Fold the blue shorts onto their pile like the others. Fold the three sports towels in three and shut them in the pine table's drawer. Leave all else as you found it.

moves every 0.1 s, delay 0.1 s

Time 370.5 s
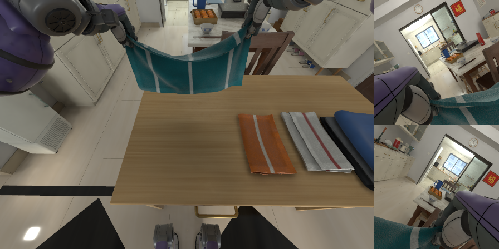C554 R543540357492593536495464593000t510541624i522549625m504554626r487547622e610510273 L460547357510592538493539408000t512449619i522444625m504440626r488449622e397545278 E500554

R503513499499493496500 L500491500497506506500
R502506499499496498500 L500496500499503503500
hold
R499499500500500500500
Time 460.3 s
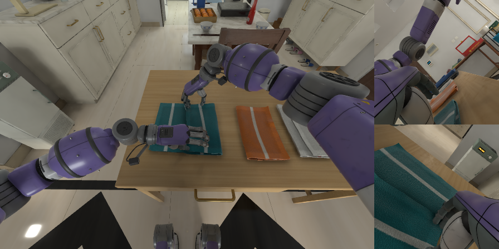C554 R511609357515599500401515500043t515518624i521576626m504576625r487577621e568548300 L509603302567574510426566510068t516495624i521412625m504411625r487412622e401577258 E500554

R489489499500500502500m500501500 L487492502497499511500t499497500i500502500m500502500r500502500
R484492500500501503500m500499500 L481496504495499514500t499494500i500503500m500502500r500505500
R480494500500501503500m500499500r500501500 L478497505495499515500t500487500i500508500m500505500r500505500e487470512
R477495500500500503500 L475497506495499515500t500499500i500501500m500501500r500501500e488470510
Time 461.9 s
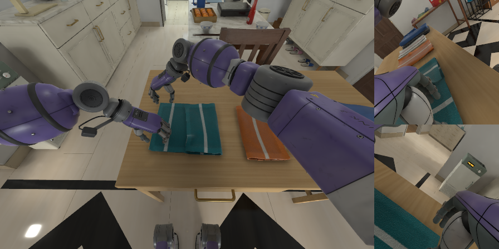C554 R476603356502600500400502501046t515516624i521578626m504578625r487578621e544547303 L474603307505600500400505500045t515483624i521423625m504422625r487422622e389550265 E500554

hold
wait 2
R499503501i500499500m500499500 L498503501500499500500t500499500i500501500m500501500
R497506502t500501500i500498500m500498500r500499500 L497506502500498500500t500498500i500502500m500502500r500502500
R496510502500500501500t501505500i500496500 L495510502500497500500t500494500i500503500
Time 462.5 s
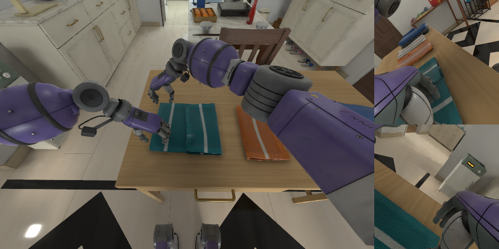C554 R475603356502600500400502501046t515516624i521577626m504578625r487578621e544547302 L473603307504600500400504500047t515484624i521422625m504422625r487422622e389550265 E500554

R496512502t500502500i500498500r500498500 L496512502t500498500i500502500m500502500
R497514501t500506500i500496500m500498500 L497514501500499500500t500494500i500503500m500502500
R498513500t500499500i500501500m500499500 L499514501500499500500t500501500i499500500m500501500
R499511500 L499512500i500499500
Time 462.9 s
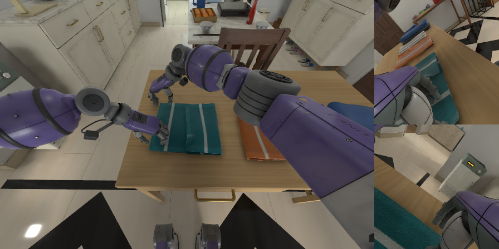C554 R474608357501600500400501501040t515520624i521574626m504576625r487576621e540549302 L472608308504600500400504498040t515480624i521425625m504425625r487424622e389552264 E500554

R500508501 L499508500t500503500i500499500
L500504500
R500502500
Lm500499500
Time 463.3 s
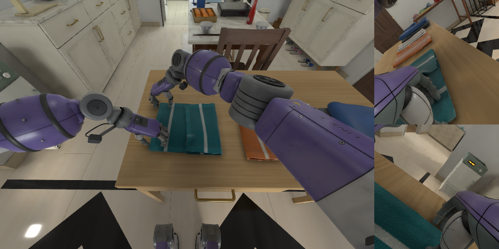C554 R474611357501600500400501501041t515519624i521575626m504575625r487576621e538551301 L471611308504600500400504497041t515481624i521425625m504425625r487424622e389553264 E500554

hold
Rt500499501
R500502500 L500502500
R500503500 L500503500
R500504500 L500504500
hold
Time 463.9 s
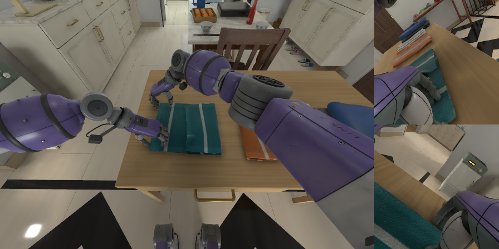C554 R474612357502600500400502501041t515519625i521575626m504575625r487576621e538551301 L472612308504600500400504497041t515482624i521425625m504425625r487424622e389553264 E500554

R501504500
R501505500 L500504500
hold
Rt500498500 Lm499498500
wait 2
Rt500501500i500498500m500498500r500498500 Lt500498500i500502500m500502500r500503500
R501504500500500500500t500506499i500496499r500494500 Lt501488498i500506499r500506500
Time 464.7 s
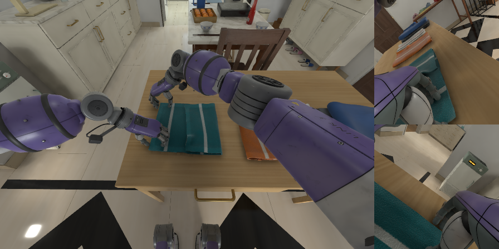C554 R473612357502600500400502501041t515519624i521575626m504575625r487576621e537551301 L472612308504600500400504497042t515482624i521425625m503424625r487424622e389553264 E500554

Rt501515497i500491498m500496499 Lt502474494i500514498m501507499
R500505500t503531491i499483496m500492498r500495500 Lt504461486i499522494m501511497r500504500
R499504500500500500500t505542483i499477493m500488496 L499504500t504464484i499523493m501513496r500504500
Rt504534485i499480494m501488497r500496500 Lt502480491m500511498r500506500
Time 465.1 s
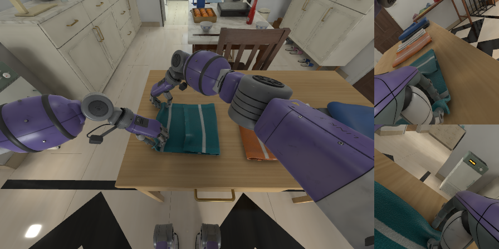C554 R474612357502600500400502501013t516538620i520563623m504569624r487569621e538551301 L472612308505600500400505497004t517455617i521437623m504433623r487430622e389554264 E500554

R500503500t502518492m501491498r500494500 L499504500500500500500t501490497i500513497m500506500r500506500
Rt501513495i500487497m500495500r500494500 L499504500500500499500t501494498i500512497r500506500
R500504500500500499500t501509497i500489497r500494500 Lt500496500i500511498r500505500
R500505500t500506498i500490498m500497500r500495500 Lt500498501i500509498m500504500r500504500
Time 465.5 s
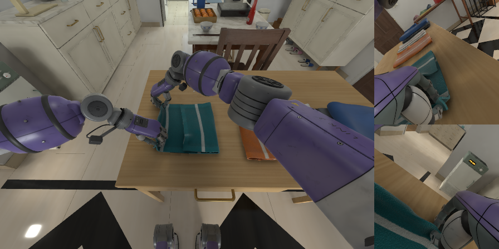C554 R474612357502600500400502501002t517544619i520561624m504561623r487563621e537551301 L472612308506600501400506497002t517454618i520438624m504437624r487437622e389554264 E500554

Rt500504499i500492498r500496500 Lr500503500
Rm500498500 L498505500499500500500t500496499i500510497m500505499r500503500
Rt500508498i500491498m500497500r500498500 Lt500492497i500512496m500506498
R500505500500500498500t501518492i500485495m500494498 L498505500500500499500t501486494i500516495m500507498
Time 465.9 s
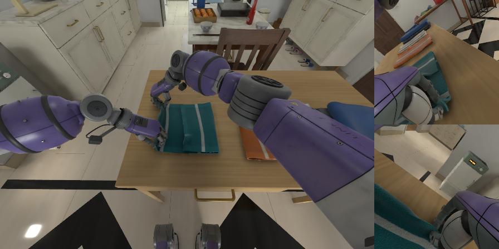C554 R473612357503600500400503501002t517543620i520560624m504560624r487559621e537551301 L472612308507600500400507497002t517455620i520438625m504438624r487441622e389554264 E500554

Rt502523489i500481493m500492497 Lt502481491i500519493m500509497
Rt503528485i500478491m500490496r500499500 L498505500499500499500t503475485i499523490m500511495r500501500
R501505500t503529484i499477490m501490496r500498500 Lt503473484i499525489m500512495r500502500
R501505500499499498500t502529483m501489496 L498504500500500499500m501512495
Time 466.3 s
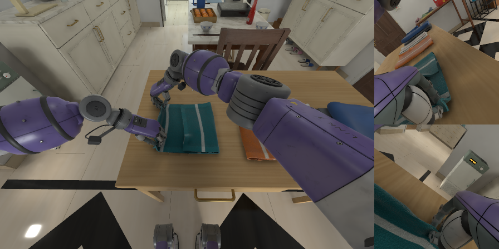C554 R473612357504600501400504501000t520544621i527558625m504559624r487557621e537550301 L472612308509600500400509497000t516454620i518438625m504439624r487442622e389554263 E500554

R501505499t501530482m501489496r500497500 L499504501500500499500
R500505500500500498500t502530482i495476489 L499505501500500498500t505473484i504526489m502512495r500501500
R501504501500500498500i497475489m501489496 Lm501512495
R501504501500500498500r500499500 L499504501500500499500
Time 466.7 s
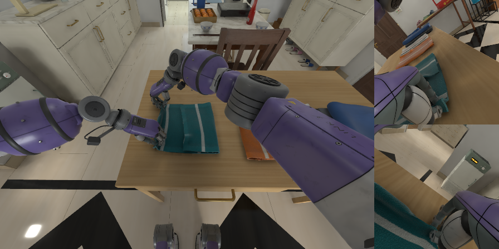C554 R473612357505600501400505501000t518545621i524560625m504557624r487554621e535550301 L472612308512599501401512497000t516454620i517438625m504440624r487444622e388554262 E500554

R501505500t503531481i496474488m501488495r500498500 Lr500501499
Li503527489
Rt503532481i497474488 Lm501513495
R501504501i498473488 L499505500t504472483r500501500
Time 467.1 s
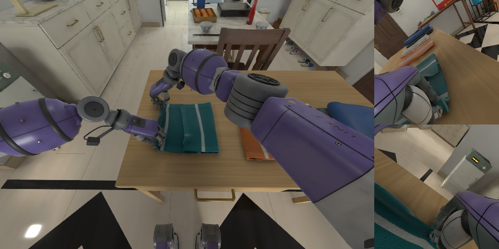C554 R473612357506600501400506500000t517545621i521560625m504557624r487552621e535550301 L472612309513599501401513497000t517454620i518439625m504440625r487445621e388554262 E500554

Lt504471483i501527488
Rt503532480m501488495 Lm500513494r500502500
R501505500t503533480r500499500 Li500528488
Ri497473487 Lt503470482m500514494
Lr500501500
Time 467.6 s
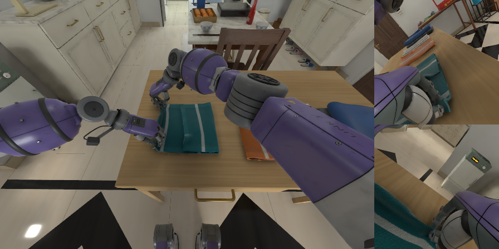C554 R473612357506600501400506500000t518544622i523559626m505556624r487552621e535549301 L472612309513599501401513497000t518454620i522439626m504440625r487446621e388554262 E500554

Ri497472487m500487494 L500505499499500501500i498528487m500514494r500501500
R501501500499500500500 L500501499499500503500t503469481r500502500
R502497501499500501500 L500497499499500505500i498529487
R502491501499501502500t504534479r500499500 L502491498498500506500
R503486501500501503500i498471486 L503486498499500506500m502513494
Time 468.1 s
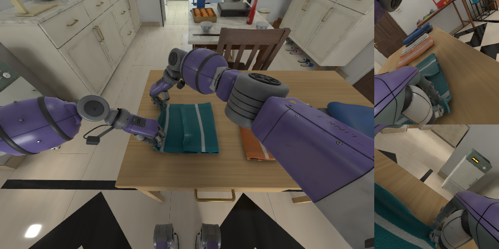C554 R474611357506600500400506500000t517545622i521559626m503555624r487551621e536549301 L471611308510600500401510497000t518454621i521439626m503442625r487447622e389554262 E500554

R504483500t504534479 L505482498499500506500t503468480i498529486m502513493r500501500
R505483500500500502500r500499500 L506482499m502514493
R507483501500500502500m502489495 L507482499500500503500
R508483501500500502500 L508484500500500503500
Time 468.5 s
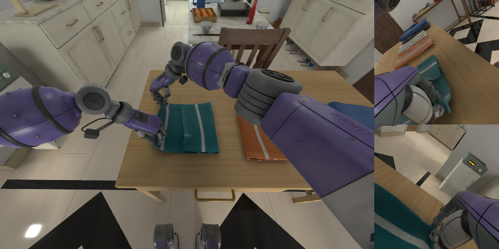C554 R475605357503600500400503501000t518545622i522560626m503554624r487550621e542548302 L473605308502600499400502497000t519454621i521439626m504442625r487448622e390551265 E500554

R507486501i497470486 L508488499
R506490501500500501500t503535478 L506492499500500501500
Rm501489494 L502496499
R502498501r500499500 L501498500
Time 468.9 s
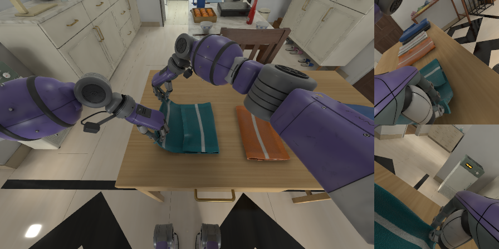C554 R477600357501600500400501501000t518545622i522559627m504553625r487550621e546547303 L476600307500600499400500497000t519454621i521440626m505442625r487448622e391550268 E500554

hold
hold
R502496500 L503496500
R504492500500499501500 L507492499500500501500
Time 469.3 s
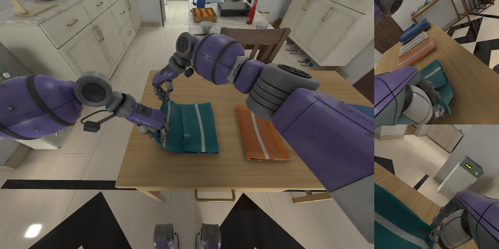C554 R478599357500600500400500501000t518545622i522560627m503553625r487549621e547546303 L476599308499600499400499497000t519454621i521440626m505442625r487448622e391550269 E500554

R507488500500499502500 L511487499
R510487500500499502500 L514485500500501502500
R512487500500499502500 L517484500
R513488499500499502500 L519486500500500502500e512494517
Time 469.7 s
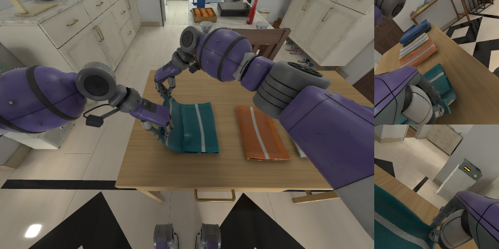C554 R481594357498600500400498500000t518545622i522560627m503553625r487549621e551546303 L481594308497600499400497498000t519454621i521440626m505442625r487448622e394549272 E500554

R515490499500499503500 L520488499500499502500
R516491499500499504500e520497499 L521490499500499504500
R518493499500499505500 L522492499500499505500
R519493499500499505500 L522493500501499505500
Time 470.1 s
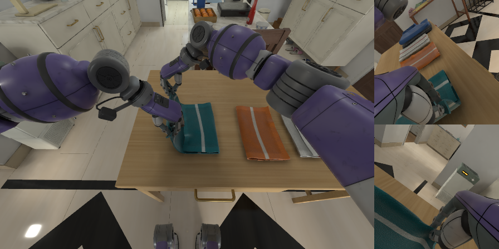C554 R487591356494600500400494498000t518545622i522560627m503553625r487549621e558545303 L489589307493600499400493497000t519454621i521440626m505442625r487448622e399548280 E500554

R519496499500499505500 L523495499500499505500i498529486
R518499499500499505500 L523498499500499505500
R520503500500499506500 L523502499500499505500
R520505500500499506500 L523505500501499505500
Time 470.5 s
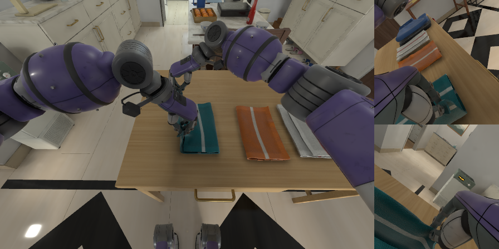C554 R494589356486599500401486497000t518545622i522560627m503553625r487549621e567546301 L498588307486599499401486495000t519454621i521440626m505443625r487448622e409547288 E500554

R520508499500499506500 L523508500501499506500
R519510499500499506500 L522510499500500506500
R519511500500499506500 L520512500500500506500
R518512500500499506500 L519513500501499506500r500501500
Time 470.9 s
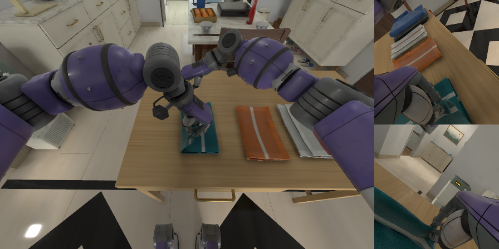C554 R502592356477597500403477495000t518545622i522560627m503553625r487549621e573551298 L506591307478597499403478495000t519455621i521440626m505443625r487448622e420547295 E500554

R516513500500499506500 L518515500501499506500
R515515500501499506500 L517516500500499506500e524501508
R514517501501499506500 L515519500500499505500e522502506
R512517501500500505500 L512518501501499504500
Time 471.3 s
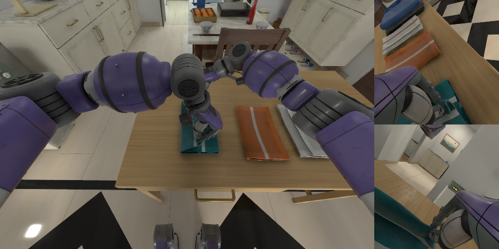C554 R508598356469595500405469494000t518546622i522560627m503553625r487549621e577556295 L513597307469595499405469493000t519455621i521440626m505443625r487449622e431549299 E500554

R507515500499500504500i497469485 L508517500501500503500
R504510500500500503500 L504512500500500502500
R502506500 L502506500
hold
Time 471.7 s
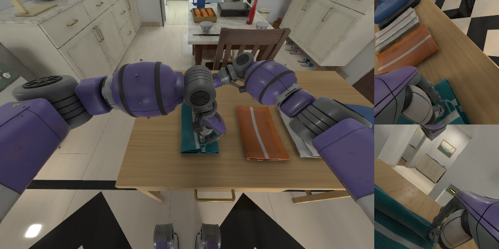C554 R511603356464593500407464494000t518546622i522560627m503553625r487549621e577560293 L516603308465594500406466492000t519455621i521440626m505443625r487449622e436550300 E500554

hold
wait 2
R499500500500500499500 L500500500500500499500
R499500500500500498500t501525486i498476489m501492496r500502500 L500501500t501476487i498523490m500510495r500498500
R499500500500501497500t499505498i499489496m501500499r500507500 L499501500500500498500t498495498i499511496m499503498r500494500
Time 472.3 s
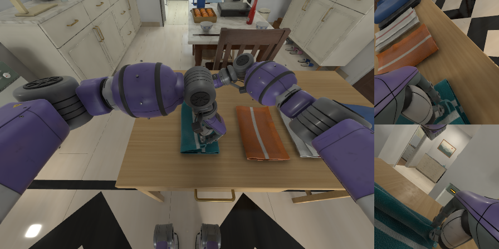C554 R511603356465594500407465494000t518546622i522560627m503553625r487549621e576560293 L516603308466594500406466492000t519455621i521440626m505443625r487449622e436551300 E500554

R500501501499502497500t497492502i500496498m501503500r500508500 L499501500500501498500t496509503i498502499m499499500r500492500
R500501501499502497500t497484503i500502499m501510501r500509500 L500501500500501497500t494515503i495497499m499494500r500491499
R499501500500501496500t496488503i499497498m501505501r500504500 L500502500500501497500t495512503i497500499m500498500r500496500
R499502500500501495500t498487501i499504499m500508501r500507500 L499502500500500496500t497513501i499494500m500493500r500493500
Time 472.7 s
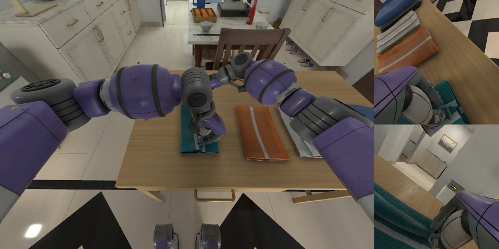C554 R511604356469595500405469496008t516536624i521560626m504559625r487558621e577560293 L516604307469595500405470493010t516465624i521440625m504440625r487440621e435552299 E500554

R500502500500501494500t500497500i500502500m500502500r500503500 L499501500500500494500t500503500i500498500m500499500r500498500
R500502500500500493500t500494500i500508501m500506500r500508500e500491504 L500502500500500492500t501505500i501493500m500494500r500493500
R500502500500500491500t501500500i500503501m500501500r500503500 L500503500500500491500t501499500i501498500m500499500r500498500
R501502500500500491500t500495500i500507500m500506500r500507500 L501503500500500491500t501505500i500493500m500493500r500493500
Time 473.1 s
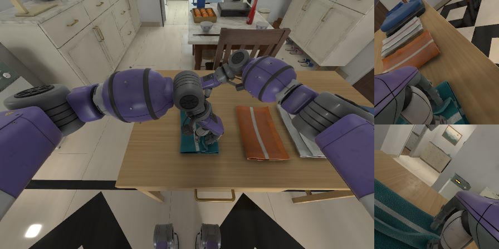C554 R511605356476597500403476497019t515529625i521563625m504563625r487563621e577557294 L516605307477597500403477493020t514472625i521436625m504436625r487436622e431554297 E500554

R501502500500500491500t500500499i500501500m500501500r500501500 L501502500500500491500t500501500i500499500m500498500r500499500
R503502500500500491500t500494500i500506500m500506500r500506500 L503502500500500491500t500506500i500494500m500493500r500494500
R504502500500500492500t500499500i500501500m500501500r500501500 L503502500500500492500t500501500i500499500m500499500r500499500
R507501500500500494500t500493500i500506500m500506500r500507500 L507502500500500494500t500506500i500494500m500494500r500494500
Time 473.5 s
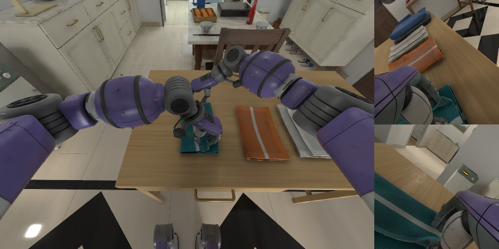C554 R513606356490600500401490497029t515525624i521569626m504569625r487569621e576554296 L518606307490600500401490494031t515476625i521430625m504430625r487430622e426557294 E500554

R511501500500500496500t500499500i500501500m500501500r500501500 L511502500t500501500i500499500m500499500r500499500
R516501500500500497500t500494500i500506500m500506500r500506500 L516501500500500498500t500506500i500495500m500495500r500495500
R520501500500500498500t500499500i500501500m500501500r500501500 L520501500500500498500t500501500i500499500m500499500r500499500
R523501500500500498500t500495500i500504500m500505500r500505500 L523501500500500497500t500504500i500496500m500497500r500496500
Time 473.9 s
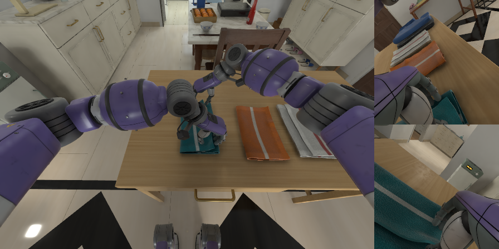C554 R518606356496600500400496497037t515521625i521573626m504573626r487574621e577553296 L523606307495600500400495494039t515480625i521426625m504426626r487426622e427560293 E500554

R525501500500500498500t500499500i500501500m500501500r500501500 L525501501500500497500t500501500i500499500m500499500r500499500
R525501500500500497500t500497500i500503500m500503500r500503500 L525500501t500503500i500497500m500498500r500497500
R524500500i500501500m500501500r500501500 L524500500500500498500i500499500r500499500e519500505
R521498500t501498500i500502500m500502500r500502500 L521499500i500498500m500498500r500498500
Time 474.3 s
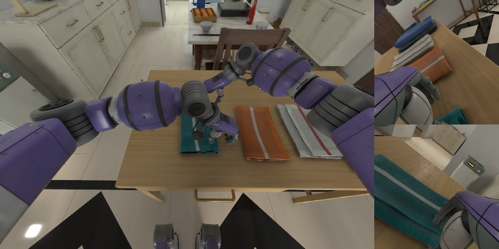C554 R528607356499600501400499497043t514518625i521576626m504576626r487577621e582552294 L533607308498600500400498494043t515482625i521424625m504424626r487423622e435562295 E500554

R520496501499500499500 L519496500i500499500
R517492501 L518491500501500499500
R516489501t500499500e509491497 L516488501t500501500
R513488500 L513489500
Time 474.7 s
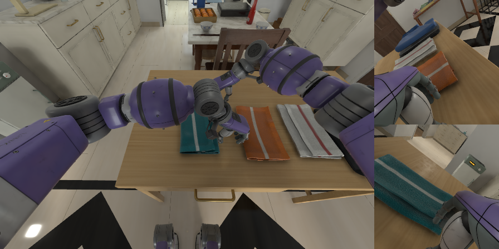C554 R535604356500600500400500497046t515517625i521577626m504577626r487578621e585551293 L541604308500600500400500494046t515483625i521423625m504422626r487422622e443561297 E500554

R509492500 L509492500
R504496500500500500500 L504495500
hold
R500499500 L500500500
